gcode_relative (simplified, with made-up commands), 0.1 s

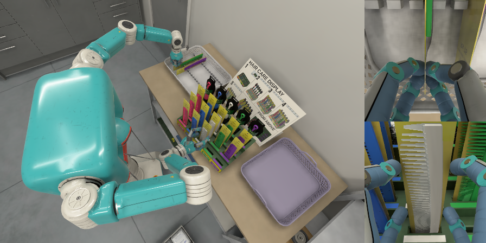R 485 -39 147, 90 41 -14, 20 -68 -71, 68, tips 0 -41 123, 42 0 123, 0 40 123, -40 0 123. L 484 559 50, 1 -1 -100, 91 -42 1, 0, tips 0 6 122, 6 0 122, 0 -7 122, -6 0 123. Base. Camera 276 -353 981, 14 44 -89, 97 -23 4

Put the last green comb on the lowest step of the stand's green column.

T1 G91 G1 X-6.8 Y-4.2 Z0.2 A0.0 B0.0 C0.0 S85.2
T1 M100 (thumb) 0.0 -2.7 0.0
T1 M100 (index) 1.7 0.0 -0.2
T2 G91 G1 X-0.4 Y-0.2 Z8.5
